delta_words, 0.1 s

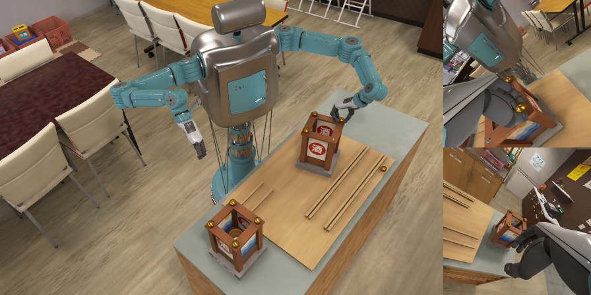R -181 946 883, 1 100 0, 42 0 -91, 35, tips 15 22 124, 24 72 125, 7 71 125. L 434 1044 1111, 2 100 0, 88 -1 -48, 17, tips 15 -29 124, 25 -62 126, 6 -61 125. Base. Camera 2101, -7 73 68, 100 10 0

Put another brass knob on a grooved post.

R right 0 tipaway 0 open 1t500500500i499500500m500500500 L near 1 cw 26 close 15t501487496i498508497m500504498 B500500500
